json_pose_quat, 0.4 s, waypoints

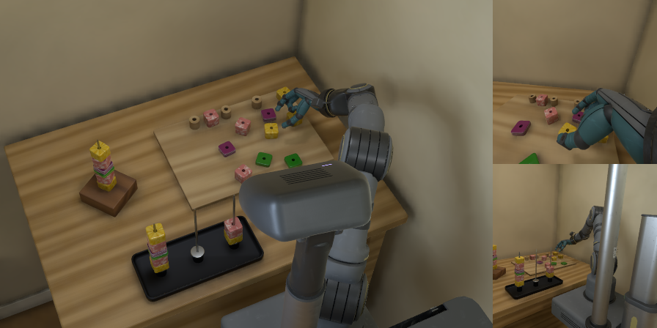R 555 -139 96, 11 69 -71, 99 -16 0, 27, tips 13 12 104, 12 66 105, 6 37 62. Base. Camera -440 434 1368, 56 -27 -79, -41 -91 2
{"arm": {"position": [0.555, -0.139, 0.096], "rotation": [0.247, -0.706, -0.597, -0.290], "gripper": 0.027, "thumb": [0.013, 0.012, 0.104], "index": [0.012, 0.066, 0.105], "middle": [0.006, 0.037, 0.062]}, "base": [0.000, 0.000, 0.000]}

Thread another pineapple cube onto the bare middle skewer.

{"arm": {"position": [0.563, -0.153, 0.072], "rotation": [0.238, -0.721, -0.578, -0.299], "index": [0.012, 0.067, 0.105]}}
